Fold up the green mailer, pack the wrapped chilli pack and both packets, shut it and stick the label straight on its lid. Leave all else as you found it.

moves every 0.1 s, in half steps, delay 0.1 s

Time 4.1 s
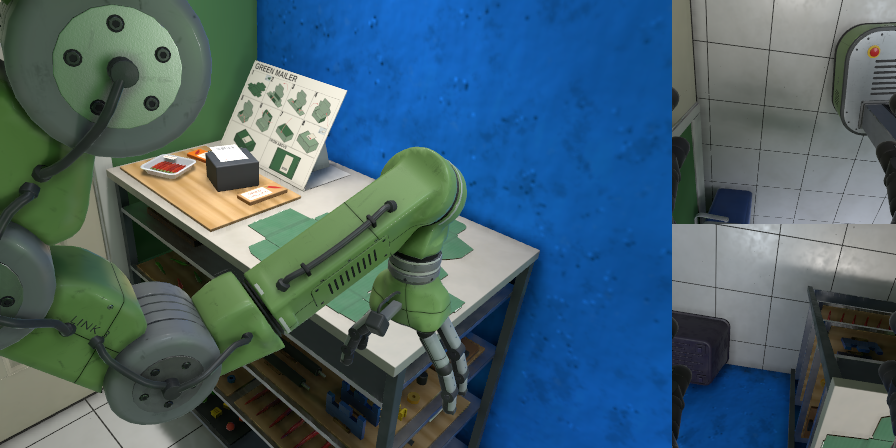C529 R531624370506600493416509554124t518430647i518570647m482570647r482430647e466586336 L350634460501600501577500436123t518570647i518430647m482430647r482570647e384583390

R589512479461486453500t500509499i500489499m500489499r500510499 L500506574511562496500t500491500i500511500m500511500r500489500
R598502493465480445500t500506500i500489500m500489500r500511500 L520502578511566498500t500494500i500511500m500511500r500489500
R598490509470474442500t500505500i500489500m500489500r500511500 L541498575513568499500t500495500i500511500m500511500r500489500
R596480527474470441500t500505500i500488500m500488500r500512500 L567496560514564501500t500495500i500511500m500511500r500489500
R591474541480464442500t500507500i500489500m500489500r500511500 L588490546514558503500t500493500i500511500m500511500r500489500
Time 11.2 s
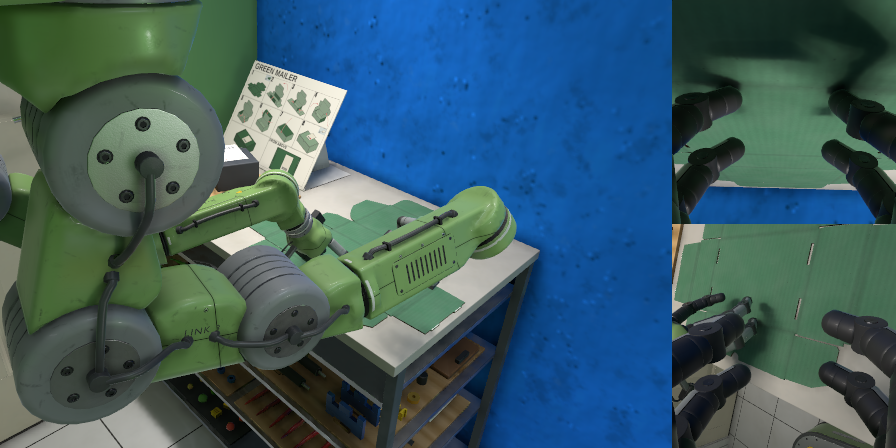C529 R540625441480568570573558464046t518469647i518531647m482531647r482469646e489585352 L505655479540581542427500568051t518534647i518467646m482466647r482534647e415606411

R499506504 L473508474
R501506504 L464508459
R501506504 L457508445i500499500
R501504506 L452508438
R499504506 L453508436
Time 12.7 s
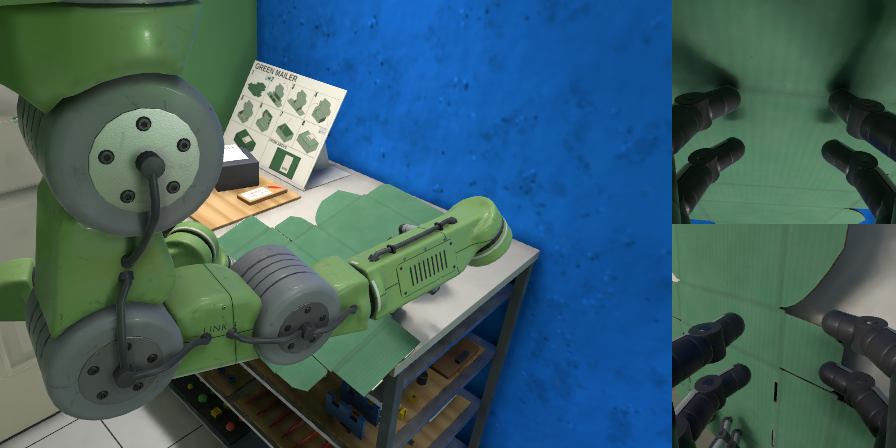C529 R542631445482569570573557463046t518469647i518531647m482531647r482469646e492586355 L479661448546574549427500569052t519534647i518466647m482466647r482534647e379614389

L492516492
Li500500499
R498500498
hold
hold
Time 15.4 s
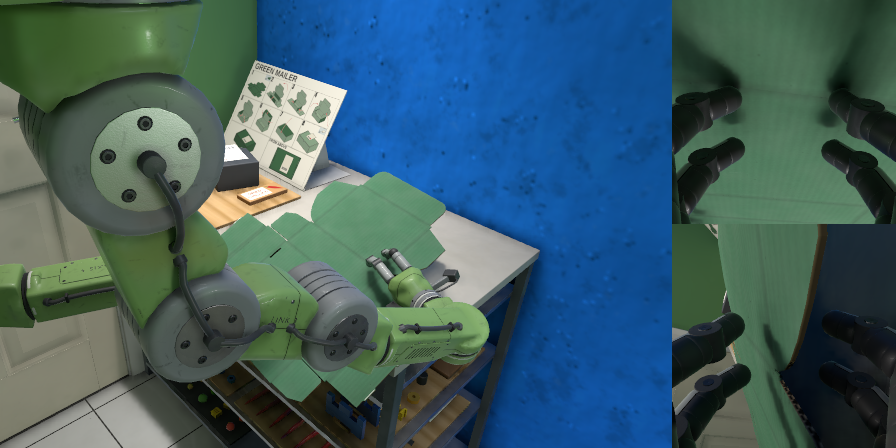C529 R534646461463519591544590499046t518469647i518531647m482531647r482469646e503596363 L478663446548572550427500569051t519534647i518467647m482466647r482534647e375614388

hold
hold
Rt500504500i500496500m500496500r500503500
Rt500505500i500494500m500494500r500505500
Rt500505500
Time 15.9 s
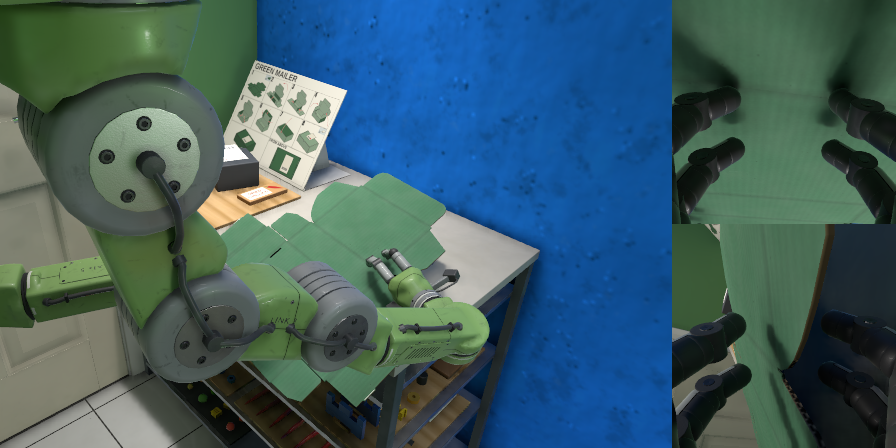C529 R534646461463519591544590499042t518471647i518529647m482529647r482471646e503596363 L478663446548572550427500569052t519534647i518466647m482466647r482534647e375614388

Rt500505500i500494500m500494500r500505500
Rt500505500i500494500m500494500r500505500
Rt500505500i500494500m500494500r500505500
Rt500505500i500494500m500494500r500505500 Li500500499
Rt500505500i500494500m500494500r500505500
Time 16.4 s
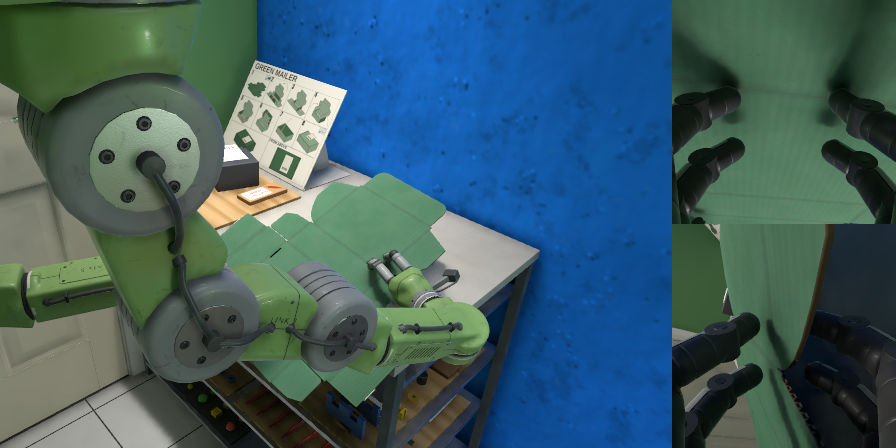C529 R534646461463519591544590499025t518479647i518520647m482520647r482478646e503596363 L478663446548572550427500569052t519534647i518466647m482466647r482534647e375614388

Rt500505500i500494500m500494500r500505500
Rt500505500i500494500m500494500r500505500
Rt500505500i500494500m500494500r500505500 Li500500501
Rt500505500i500494500m500494500r500505500
Rt500500499i500494500m500494500r500505500
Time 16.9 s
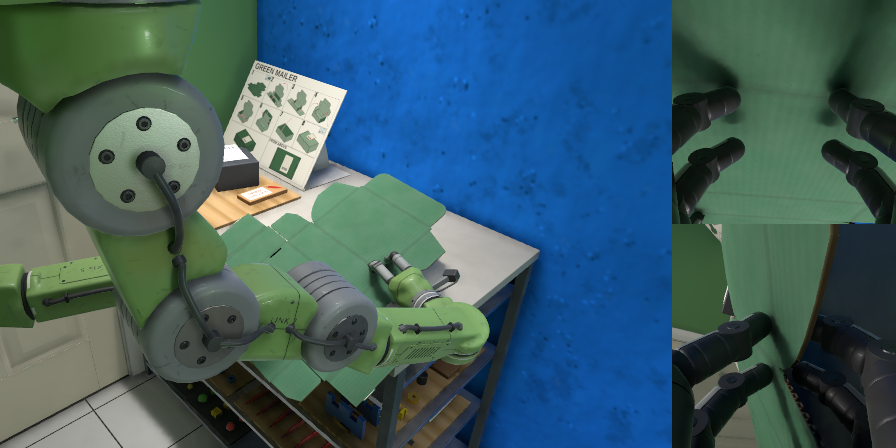C529 R533646461463519591544590499009t518486647i518512647m482512647r482485647e503596363 L478663446548572550427500569052t519534647i518466646m482466647r482534647e375614388

Rt500499500i500494500m500494500r500505500
Rt500502499i500498499m500498499r500501499
Rt500511496i500487493m500487493r500513494 Lt500500499
Rt500519492i500477486m500477486r500524487
Rt500521489i500471481m500472482r500531482
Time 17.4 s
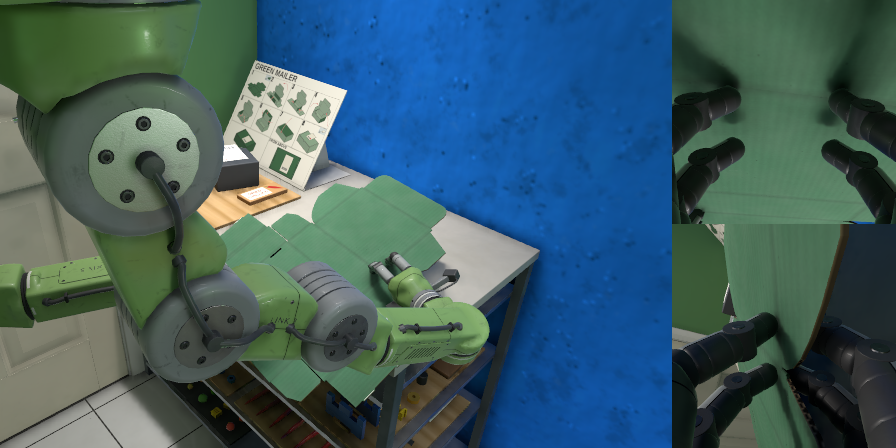C529 R533646461463519591544590499000t518490646i518506646m482505645r482489646e503596364 L478663446548572550427500569052t519534646i518466647m482466647r482534647e375614388

R498498500500498498500r500529483 L499494504500502502500
R497500503504496491500i500471481r500528484 L502466519492510508500t500500501
R494504509505492485500 L505442534489516512500
R494504511506492483500 L506444546497512503500
R494502511506492481500 L506460557508502492500
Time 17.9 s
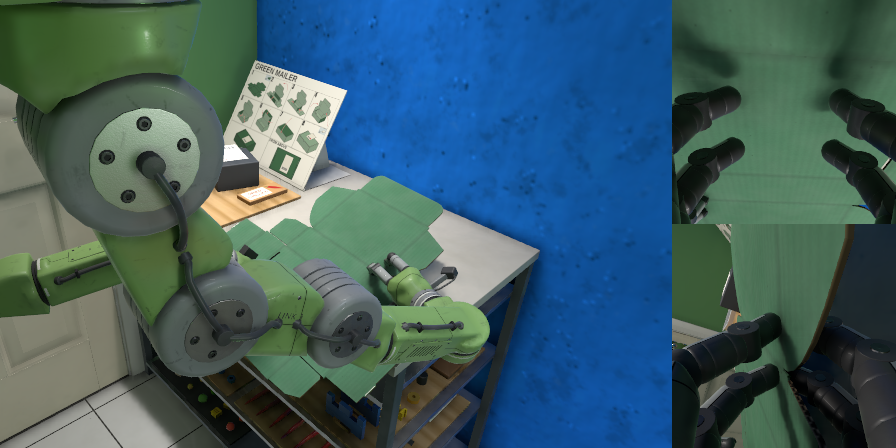C529 R533647462461519590550587504000t518493645i518506646m482504645r482490645e504596365 L478656451547577543433500574052t519534647i518466647m482466647r482534647e379614389

R492504510506490481500 L505470562518494482500
R492502510509490479500 L504476564524490477500
R492504510509492479500 L505482562524490477500
R492504508506492481500 L504488556521490478500
R497502505 L501502535516494485500
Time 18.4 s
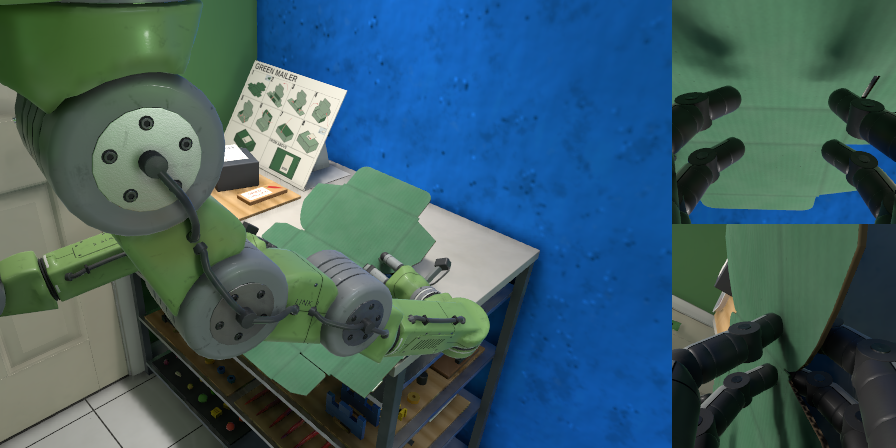C529 R531648465456518588562577515000t518493644i518506646m482503645r482488646e507595369 L481649468556560557429500570052t519534647i518466647m482466647r482534647e381614389

Rt500516491m500475483 L497516516
R498500500 L495524505503498497500
L495526503
L496528501502500498500
L496524501
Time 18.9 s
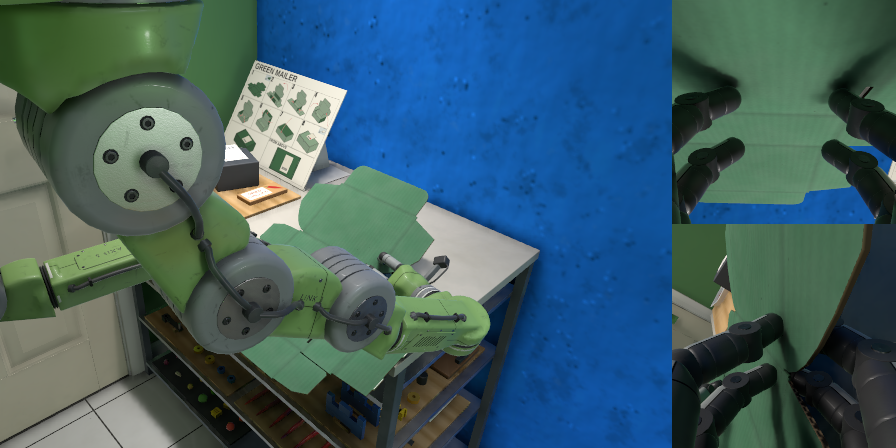C529 R531648465455519587563576516000t518493644i518506646m482503645r482488646e508595370 L481653472558553562427500569052t518534647i518466647m482466647r482534647e381616389

Ri500469480m500475484r500530483 L496524501500500500500
Rr500531482
hold
Lt501500500
hold
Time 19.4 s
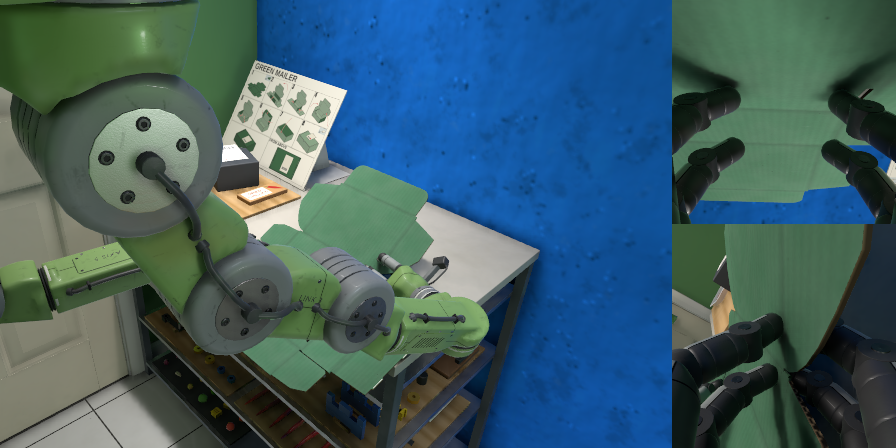C529 R531648465456519588564575516000t518493644i518506646m482503645r482489646e508595370 L480654472559552562427501568052t518534647i518466646m482466647r482534647e381616389

hold
R501500504
hold
hold
R502498502
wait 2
R500496500504496491500 L498520502
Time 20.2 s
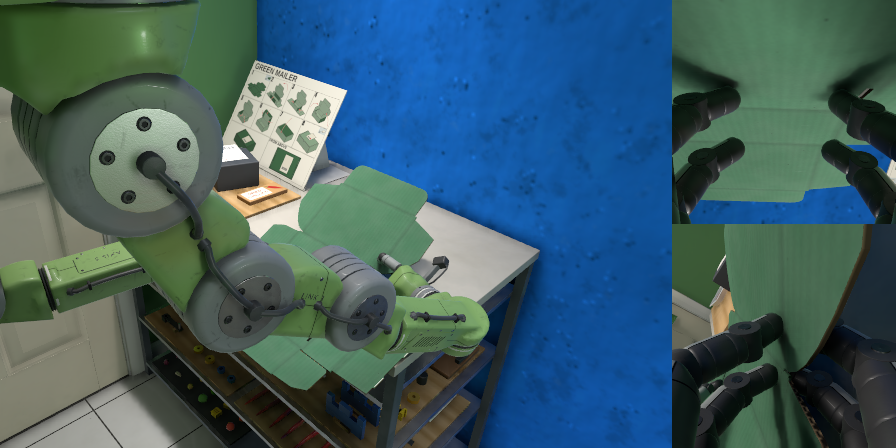C529 R531648465456519588564575516000t518493644i518506646m482503645r482489646e508594370 L481654473559552562427501568052t518534646i518466646m482466647r482534647e381616389

R497494497512490482500 L501520506t501500501
R493492496516486475500 L504520509
R491494494516484475500t500515492 L508520512t502500501i500501501
R493496494513486480500
Ri500470481m500474482 L503518507t501501500
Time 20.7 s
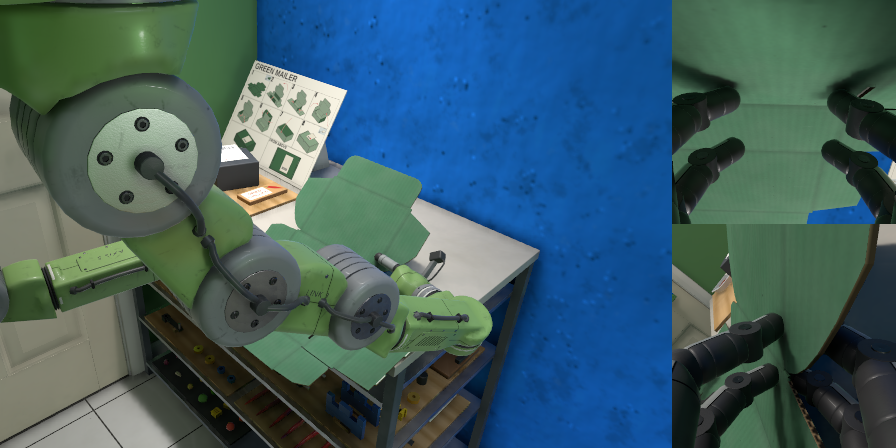C529 R529647465451516586572563529000t519494644i518506646m482504646r482490646e510594371 L481654474559552562427500569051t518533647i518466646m482466647r482534647e382616390

hold
hold
R497496497499496494500
R490490492508486481500
R481484486517476469500
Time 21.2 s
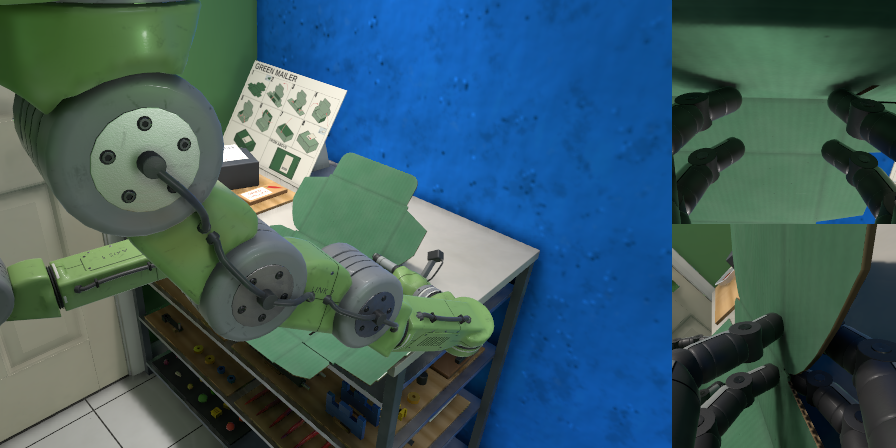C529 R529646464449515585574559534000t519494644i518507645m482504646r482490645e510594371 L482654474559552562427501569051t519534646i518467646m482466647r482534647e383616391

R478484481525474462500t500514494m500473481 Lt500501501i500499501
R475486476531474460500
R471490473533476460500t499513494m500471479r500528483
R469492475535476463500
R469496475535476463500 Li500498502
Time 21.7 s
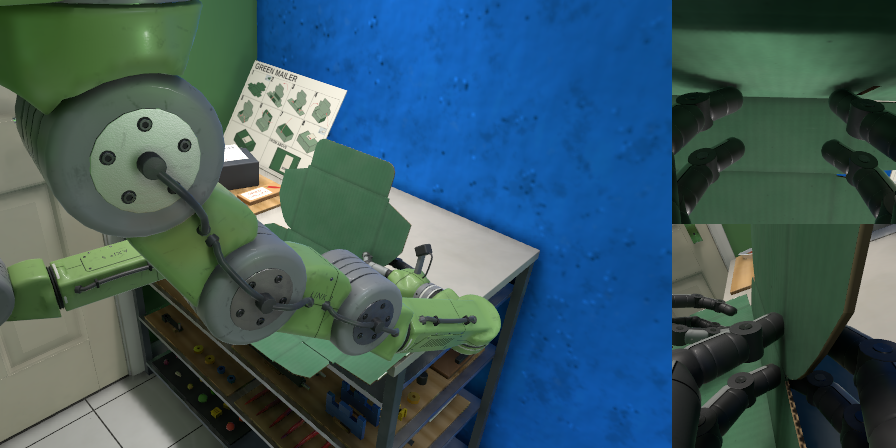C529 R524642459438511578578522558000t519494644i518507645m482504646r482491645e510596370 L482655474559552562427501569051t518534647i518467646m482466647r482534647e383616391

R469502475533478460500 Li500497501
R469506475534478458500
R467510474532478458500 Li500496501
R468514477530478457500
R470518479528478457500 Li500496501
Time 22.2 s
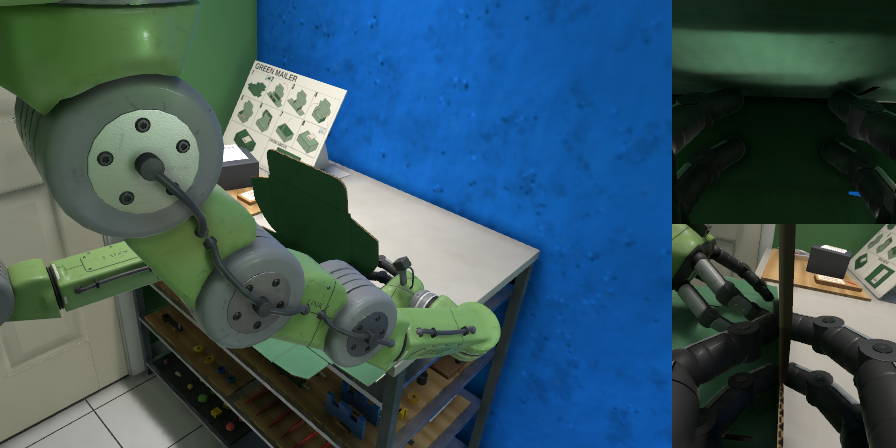C529 R517642451428508569565474571000t518493644i518505644m482504646r482491645e508598368 L482655474559552562427500569051t518534647i518467647m482466647r482534647e383616391

R472522479526480455500i500473484r500527483
R472528479524482458500 Li500495501
R477526485512488472500t500518490m500472481 Lt501500499
R485522493498496491500 Li500494501
R499512506480508518500
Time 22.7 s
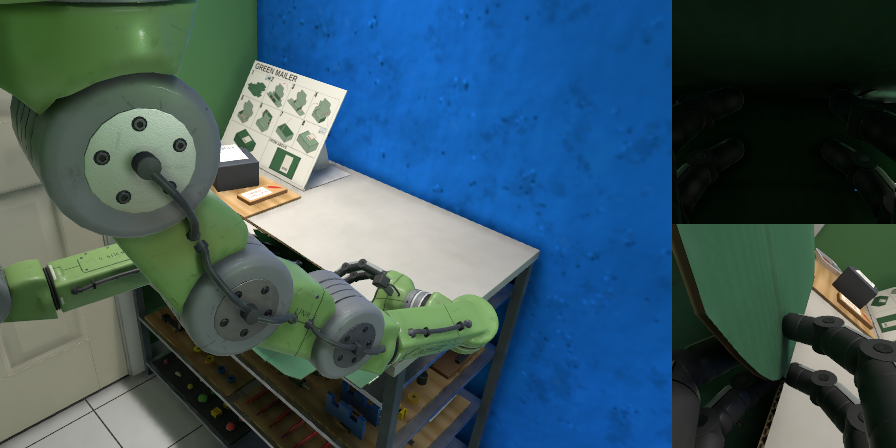C529 R512644446422517560539437567000t518493645i518506644m482506646r482493645e505601366 L481655474560552561428500569051t518535647i518467647m482466646r482534647e382616390

R508504518462516541500 Lt501499500i500494501
R518498529454520549500
R527494535452522549500 Li500494501
R527498537449524546500 Li500494501
R526500539447526546500
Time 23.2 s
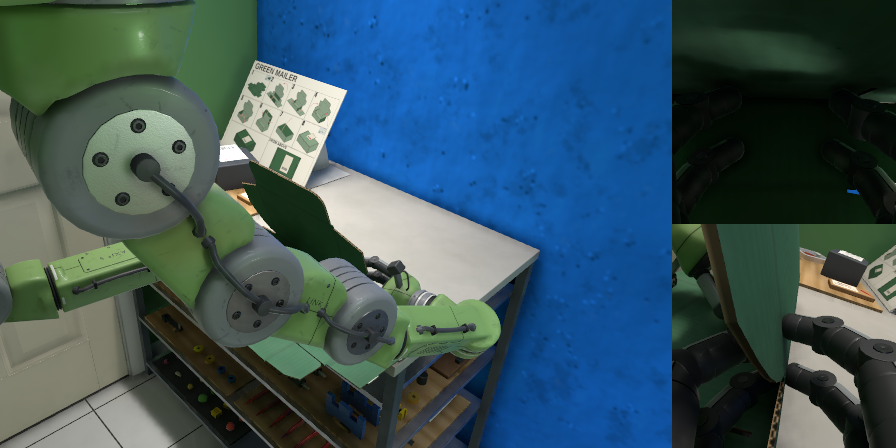C529 R516642450426509566562474574000t519493645i518505643m482506646r482493645e510597369 L482655474559552562428500569052t519534646i518466647m482466647r482534647e383616391

R526504539447526544500
R526506539446524541500
R525510536444524541500
R523514534449524538500
R513510523467516521500 Li500494501
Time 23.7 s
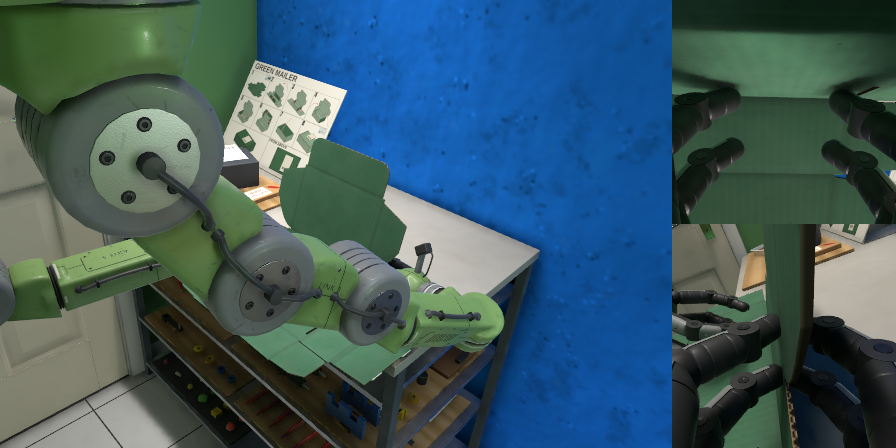C529 R524643459436513576575534557000t518493644i518506644m482506646r482493645e512593372 L482655475559552562427501569052t519534646i518466647m482466647r482534647e383616391

R504504511484508507500
hold
hold
Rt500513494i500477488m500477487r500519490 Lt500500501
Rt500504498i500492497m500492496r500507497
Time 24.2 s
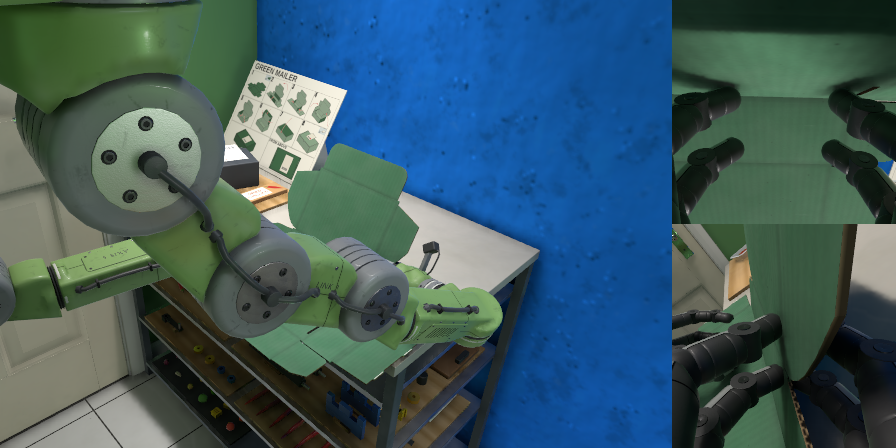C529 R526644462441517579574549545000t518493644i518506644m482506646r482493644e512592372 L482655475559552562427501568052t519534646i518466647m482466647r482534647e383616391

Rt500499500i500500501m500501500r500499500
Rt500499500i500501500r500499500
Rt500498500i500501499m500501499r500498499
Rt500498500i500501499m500501499r500498500
Rt500493501i500506500m500506500r500494501 Lt501500500
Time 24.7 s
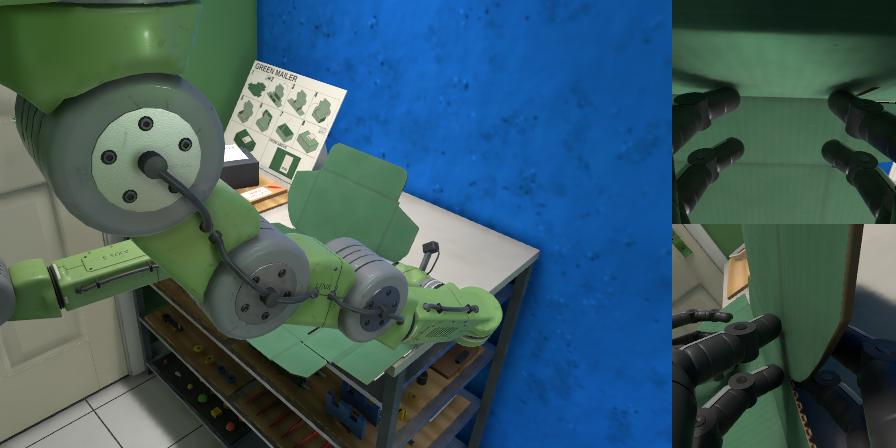C529 R526644462441518578574549545001t518491644i518509645m482509647r482492645e512592372 L482655475559552562427500568052t518534647i518465647m482466647r482534647e383616391

Rt500485502i500515501m500516500r500487502
Rt500481502i500519501m500520500r500482501
Rt500482501i500519501m500519500r500481501 Li500496501
Rr500486500 Lt501501500i500496500
Rt500495500
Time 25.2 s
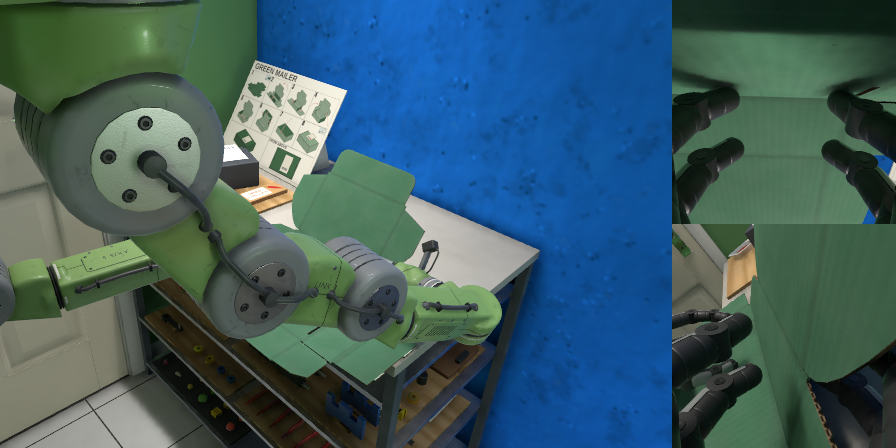C529 R526644462441518578574550545040t518471646i518527646m482528647r482474646e512592372 L482655475559552562427500569052t518533647i518465647m482466647r482534647e383616391

Ri500503500m500502500r500496500
Lt501501500
R503498497
R520498476500504500500
R539496453500510500500 Lt501501500i500497501
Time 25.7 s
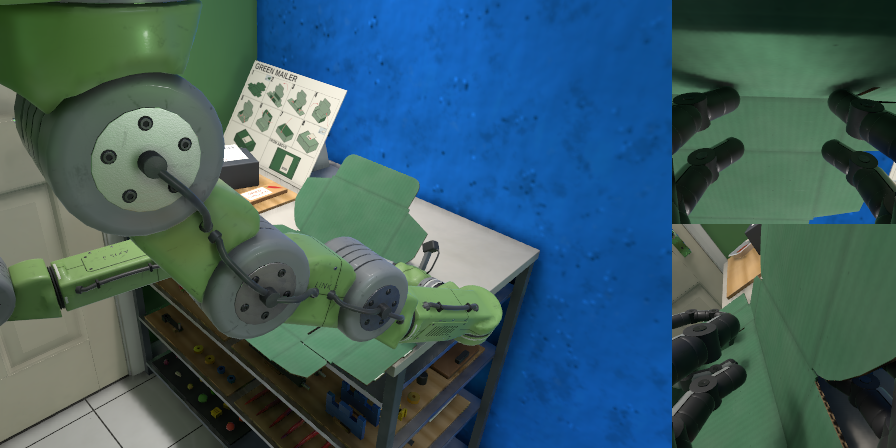C529 R527644462441518578574550545052t518466646i518534646m482534646r482466646e512592372 L482655475559552562427500569052t518534647i518465646m482466647r482534647e383616391

R549496443498512502500
R552494442500512502500
R552494442500512502500
R543496444498510498500 L493506494
R511490457500502473500 L487482487
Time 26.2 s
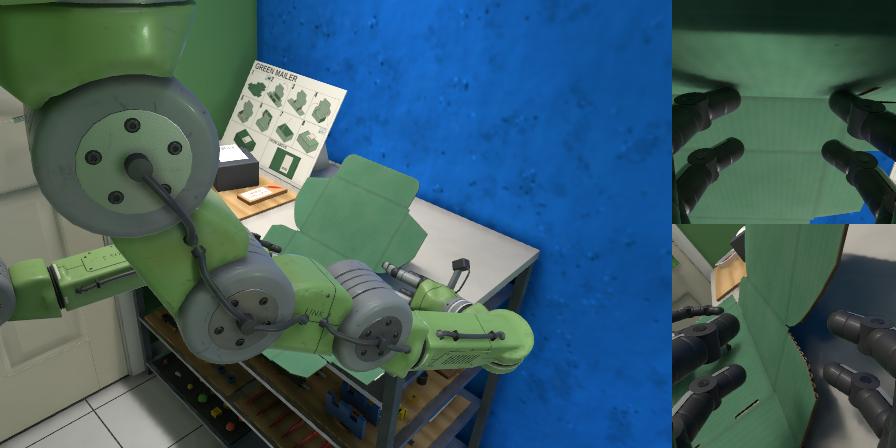C529 R540643448449519584578551536052t518466646i518534646m482534646r482466646e512595362 L482655475559552562427500569052t518534647i518466647m482466647r482534647e383616391

R476486468499490447500 L477456474i500497500
R457482470500482434500 L468456452498500502500i500501500
R455480472498478434500 L458480429495500505500t499500500i500503499
R458486476498474436500 L456496419494500507500
R461490483497470438500 L457502417492500507500
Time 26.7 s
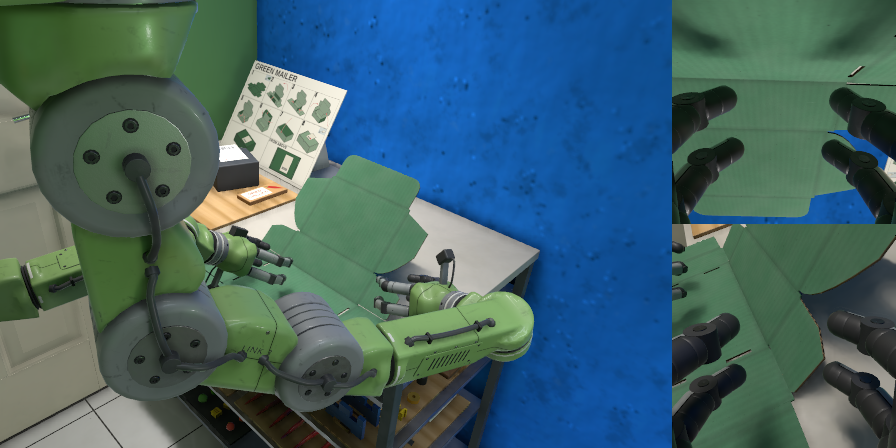C529 R536641438455541579589513543052t518466646i518534646m482534646r482466646e497600353 L476648465557555561427500569054t519535647i518464647m482466647r482534647e375614385

R463494490494466441500 L459506417493500505500
R464496496494464443500 L459506415493500505500
R460500504494460443500 L455504414494500507500
R459502511492458445500 L455504414494500507500
R461506518491456449500 L456504412492500507500
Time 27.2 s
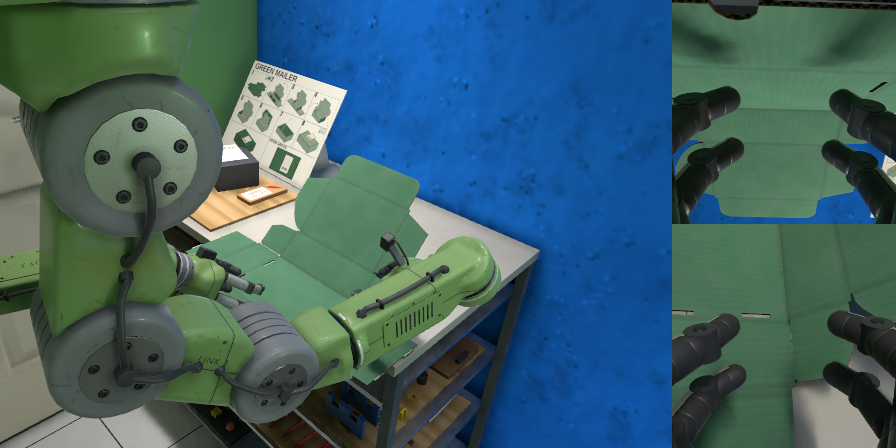C529 R526640436464567564566470569052t518466646i518534646m482534646r482466646e486602351 L464649442554562558427500568053t518535647i518466646m482466647r482534647e357610382

R462510524490454451500 L459508417492500507500
R463512529488452452500 L470522440493502505500
R463514529485450456500 L483542466495502505500
R463514531484448460500 L493558484495500505500
R463514531482446461500 L501564496495500503500
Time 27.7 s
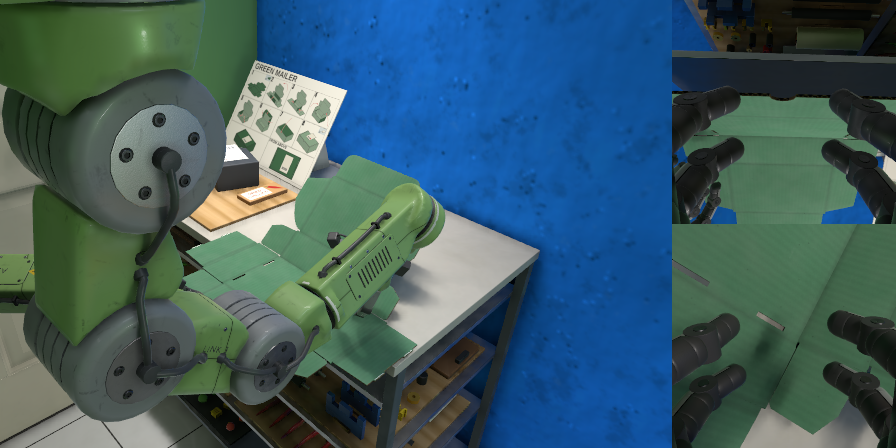C529 R517644442476587542513460591052t518466646i518534646m482534646r482466646e483602357 L455654425551567554427500569053t518535647i518466646m482466647r482534647e347606391

R463514529481444465500 L504568501495500503500
R463514529480444469500 L504564501495500503500
R465518529478442471500 L500540500
R467520530477442473500
R469522530476446478500
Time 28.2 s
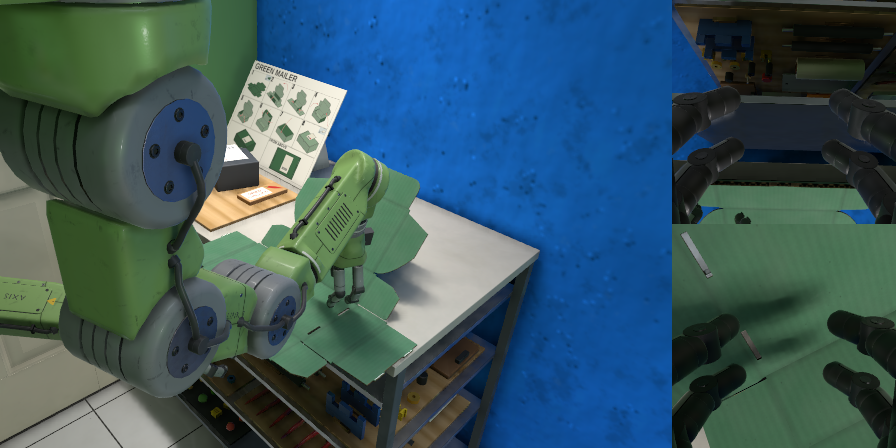C529 R508649449491598516454482587052t518466646i518534646m482534646r482466646e481599370 L456670425549570552427500568053t518535647i518466646m482466647r482534647e351609390

R471524530479454483500
R473526529488472491500
R476528525
R487524513
R495520503
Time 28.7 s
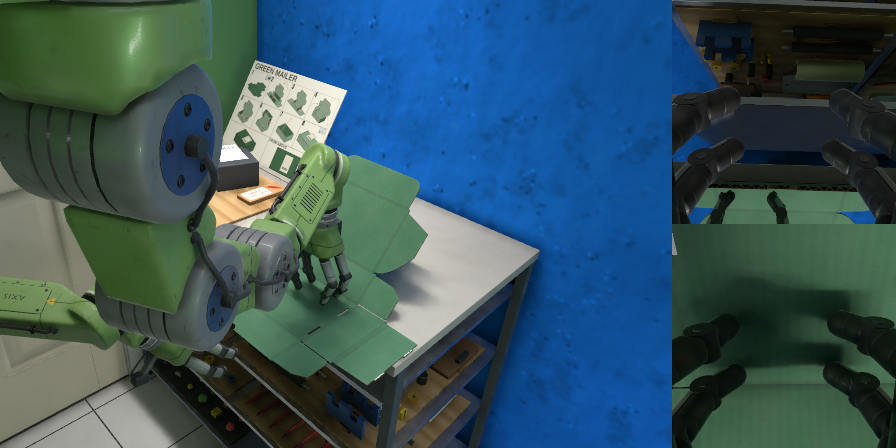C529 R500656457500600499427501568052t518466646i518534646m482534646r482466646e479595384 L456670425549570552427501568053t518535647i518466646m482466647r482534647e350609390

R498518498
R501520496 L500500498
R501522496i500501501m500502501
hold
Rm500503501r500501501
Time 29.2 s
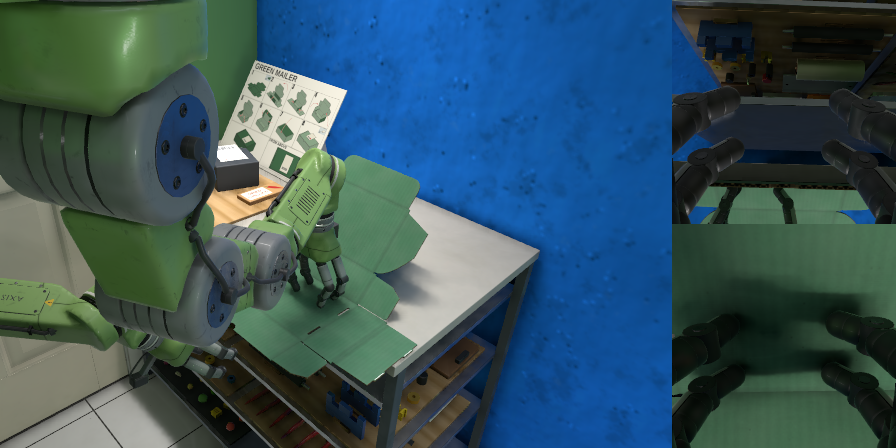C529 R500658458501600501427500568051t518466646i518533646m482532646r482465646e479595384 L456670425549570552427500568053t518535647i518466646m482466647r482534647e351609389

hold
Rt500500501i500502502
Rm500504502
L503500503
Ri500503502m500505501r500501501 L505502503
Rm500505501
hold
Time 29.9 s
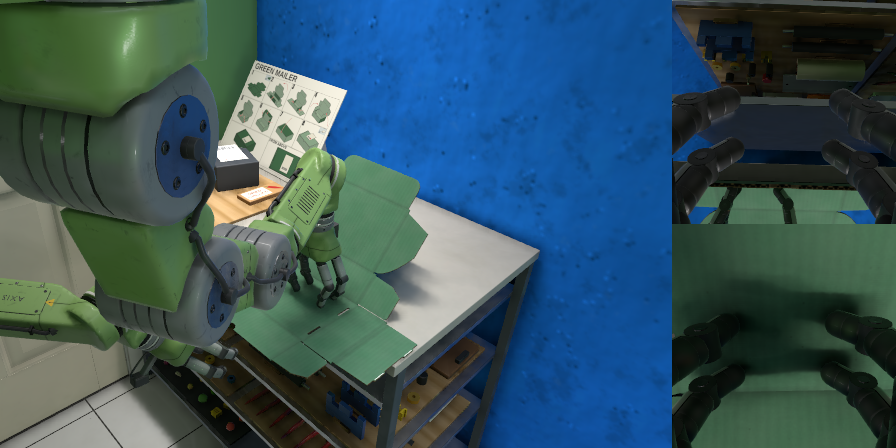C529 R500658458500600501427500568051t518466647i518533646m482532647r482465646e479595384 L456670425549570552427500568053t518535647i518466646m482466647r482534647e351609389

Rm500506501r500501501
Ri500504502
L507498506
Rm500506501 L517496516500500502500
Rr500502501 L525496526
L527496528
Rt500500499i500505501 L522486523
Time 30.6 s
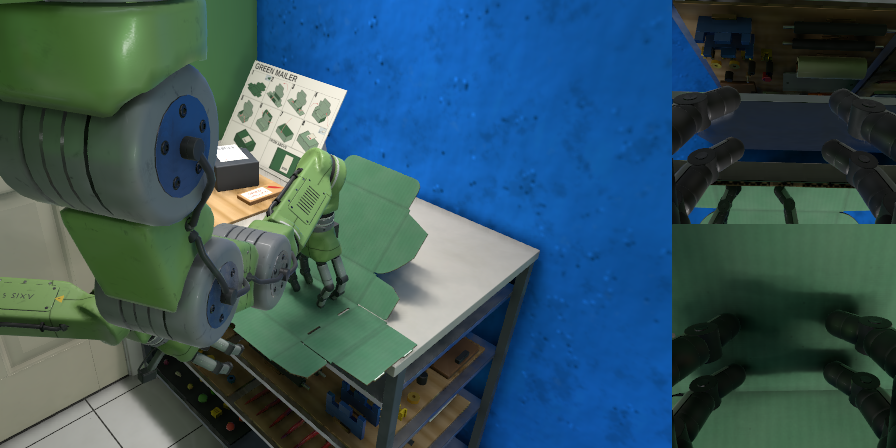C529 R500658458500600501427500568051t518466647i518533647m482534647r482466647e479595384 L459669428548571552427500568053t518535647i518466646m482466647r482534647e354610388

L515468514500500502500
L510452508498500502500
L512442511495500503500e511502496
Rm500503500 L518438518495500505500e526504495
Rr500501501 L525442524494500507500e540506496
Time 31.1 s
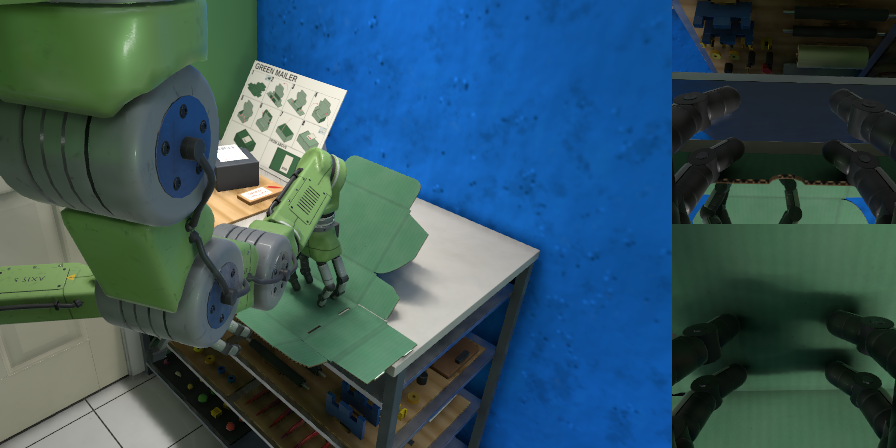C529 R500658458500600501427500568051t518466646i518534646m482535647r482466647e479595384 L462661431547572550427500569053t518535647i518466646m482466647r482534647e357610386

Ri500505502 L530450531494500507500
Rm500501500 L537460537492498507500
L542470542493498505500
Rm500499500r500501500 L547480547493500505500
Rm500498500r500500501 L547496549492500507500
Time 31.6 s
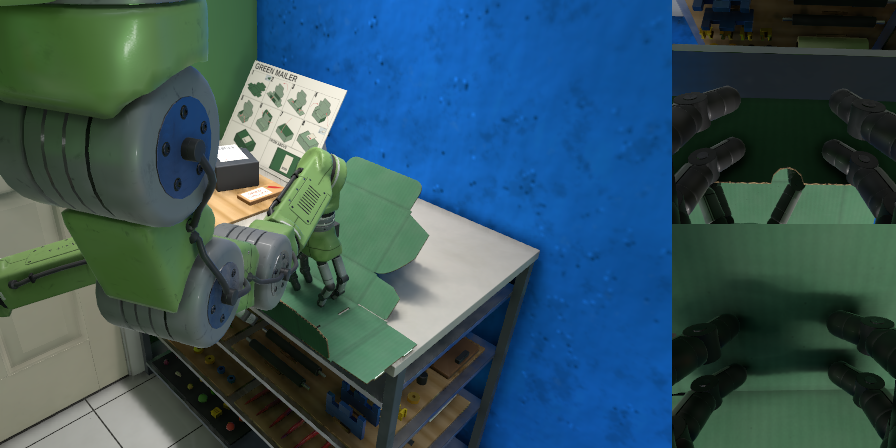C529 R500658458500600501427500568052t518466646i518534646m482537647r482467647e479595384 L469650439543578546427500569053t518535647i518466646m482466647r482534647e370612387

Rm500497500r500500501 L545512547494498507500
Rr500500501 L527510528494498507500
Rm500497500 L490494490492500507500
Rm500496500 L463484461492500507500
Rr500499500 L452496448490500508500m500499500
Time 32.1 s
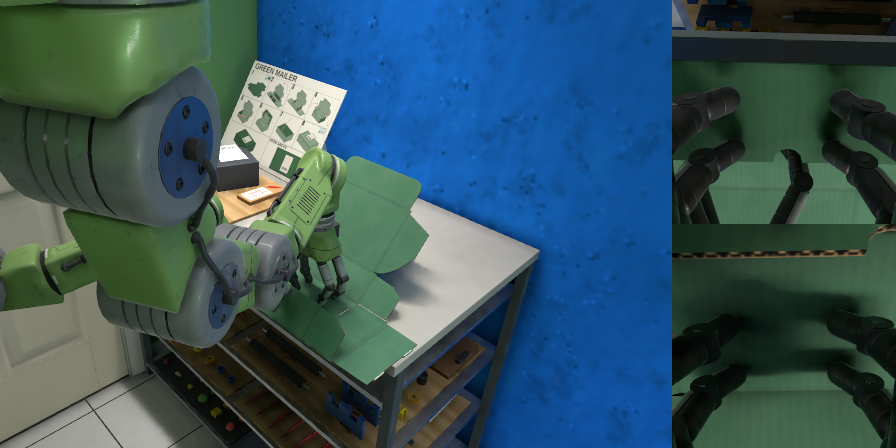C529 R500658459500600501427500568051t518466646i518534646m482537647r482466647e479595384 L476650446538583541427500569053t518535647i518466646m482466646r482534647e382612390

Rm500495500 L446502455490500510500
Ri500506502 L436494474492500508500
L428482494492496507500
Ri500507502m500495500r500501501 L423468516490490508500
L431466534488472508500
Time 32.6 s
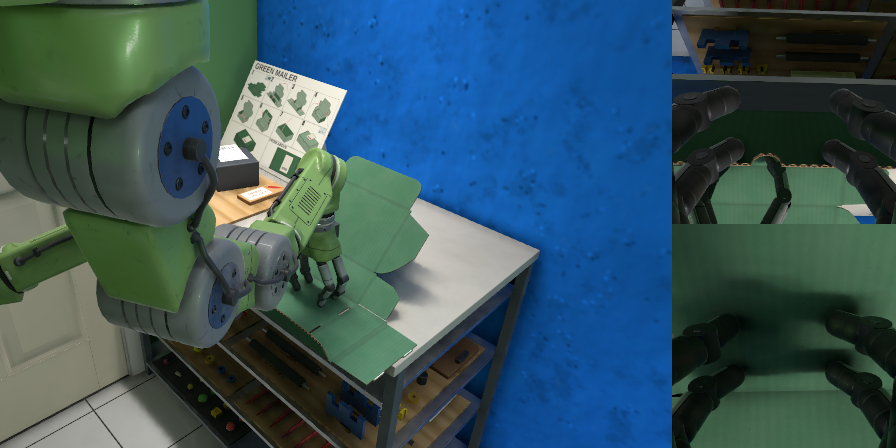C529 R500658459500600501427499568051t518466646i518533646m482535647r482465646e479595384 L460647437533588535427500568053t518535647i518466646m482466646r482534647e371609385

L452476553485446503500
Ri500508502 L468488563483426502500
L475492568483420502500
Rr500501501 L475492568484418500500e561492540
Ri500508502 L475492568485418501500e560492546
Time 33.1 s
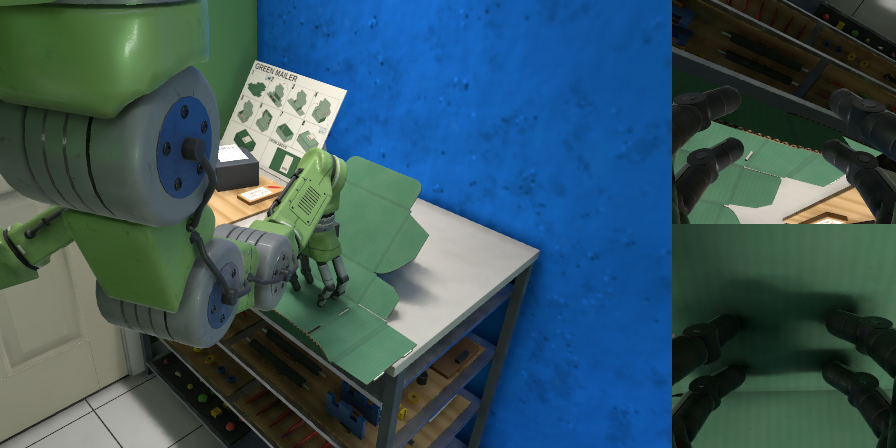C529 R500658459500600501427499568051t518466646i518533646m482533647r482466646e479595384 L446642450514593533403505525053t518535647i518466646m482466646r482534647e378606387

Re498504498 L475490568485418501500e558480552
Rm500498500 L475492568484420500500
Ri500508502 L473492568484420500500
L473492568485420501500
Rm500499500 L480492555487434501500
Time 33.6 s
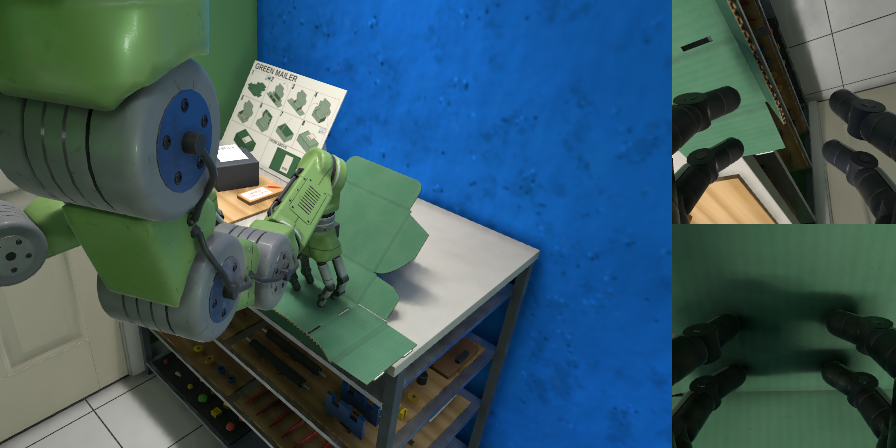C529 R500658459500600501427499568051t518466646i518533647m482533647r482466646e479595384 L438640468492598520413503451053t518535647i518466646m482466646r482534647e393600402

L490494528494466501500
Ri500509502
hold
hold
Rm500499500
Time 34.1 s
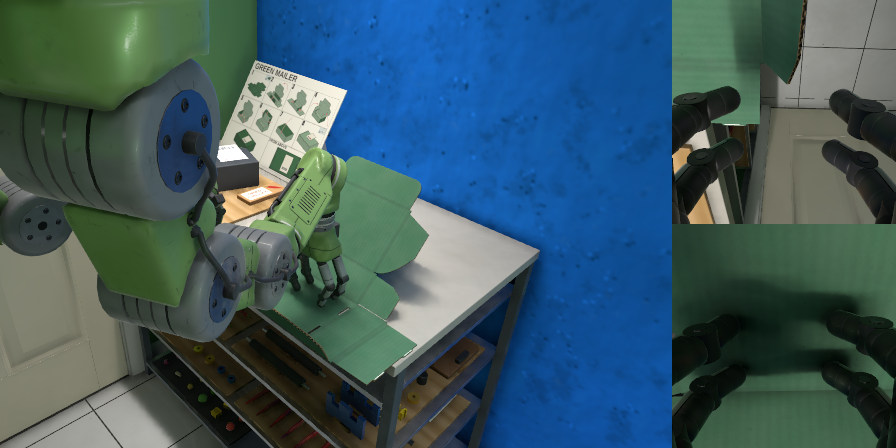C529 R500658459500600501427499568051t518466646i518534647m482533647r482466646e479595384 L435638475487599511431500427053t518535647i518466646m482466646r482534647e398595409

Rm500501500
L500502500
hold
Ri500509502
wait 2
Rr500500502 L508534510
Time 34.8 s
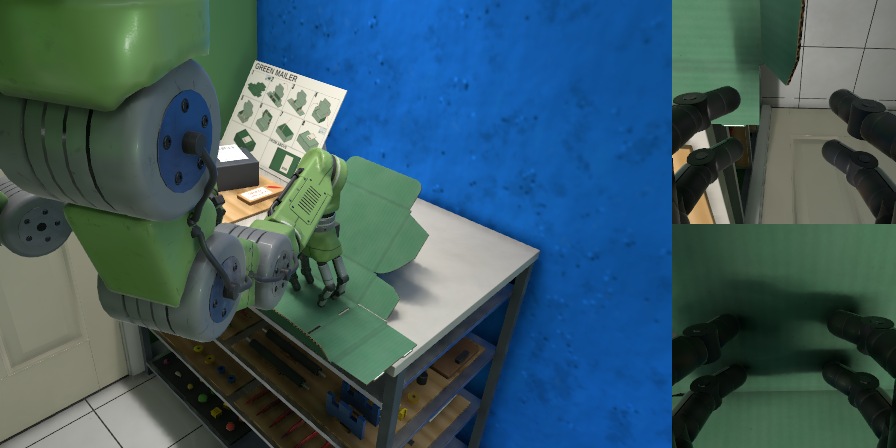C529 R500658459500600501427500568052t518466646i518534646m482533646r482466646e479595384 L435638475487598512431500427053t518535647i518466646m482466646r482534647e397596409

L516566520500498500500
Rm500501500r500499501 L522570521
Rr500499501 L527556518
L538528525
Rr500499501 L548498533499502496500
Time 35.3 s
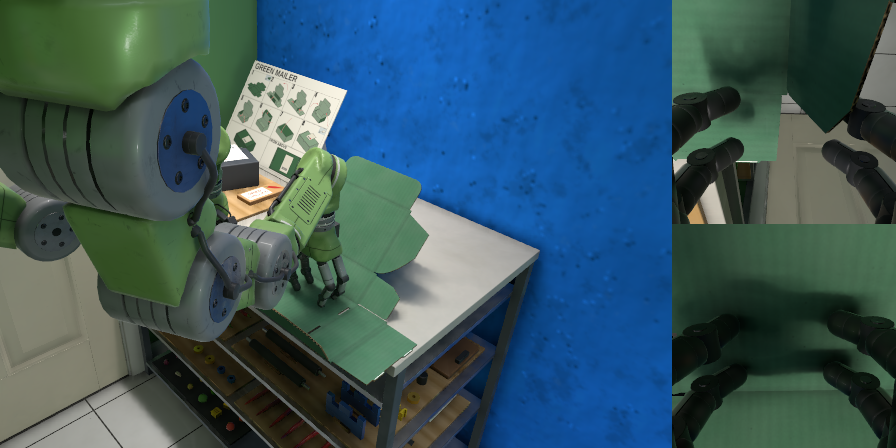C529 R500658459500600501427500568052t518466646i518534647m482534647r482467647e479595384 L440652479487598511432499427053t518535647i518466646m482466646r482534647e400599412

Rr500498501 L558482533492502490500t500499500
L562482524487500485500
L566482508487498483500
L566486490487500485500
L560494470492500490500e521496505
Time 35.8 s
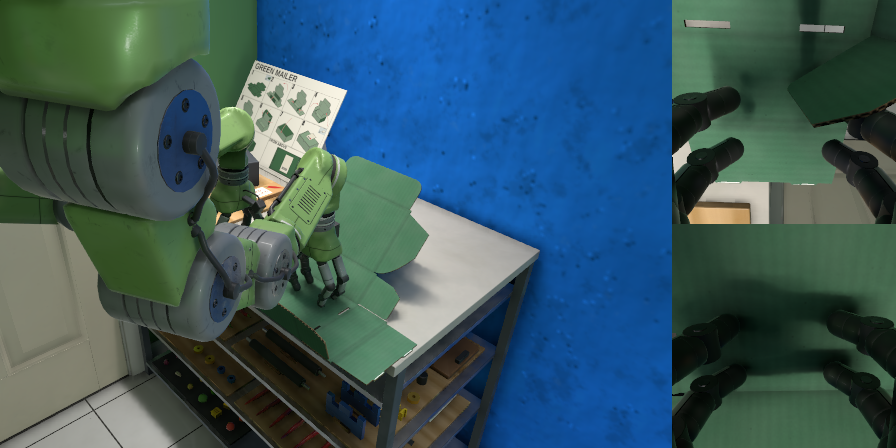C529 R500658459500600500427500568052t518466646i518534647m482534646r482466647e479595384 L456649484497600502432500427053t518535647i518466646m482466646r482534647e409593423

L553500456t500498500
Rr500498501 L541508445
L527514442
L507518442
L493514456t501501500
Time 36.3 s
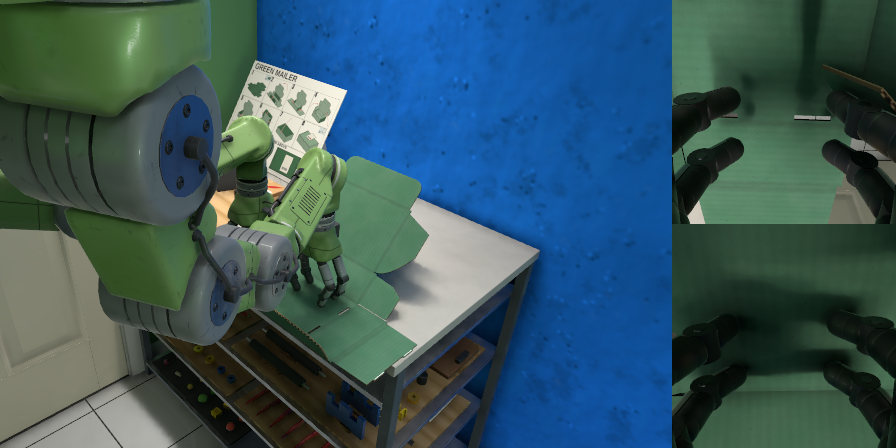C529 R500658459500600501427500568052t518466646i518534647m482534646r482466646e479596384 L467650471500600500432500427051t518532647i518466646m482466646r482534647e412594419

L490500506
L491484559
Ri500510501r500497501 L469474577500500502500t500502500
L448474570502500502500
L460478571505500495500t499501500
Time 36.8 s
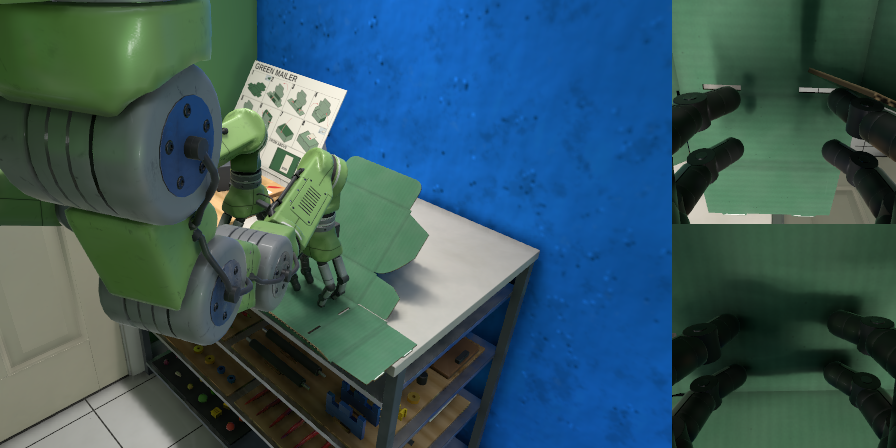C529 R500658459500600501427500568052t518466646i518534646m482534646r482466646e479595384 L462647479499600500432500427052t519534647i518466646m482466646r482534647e412593421

L491480578507500487500
Ri500509502 L524484587506500481500
L545492592505500479500
Rm500500501 L545512584499500487500
L537532574492500500500
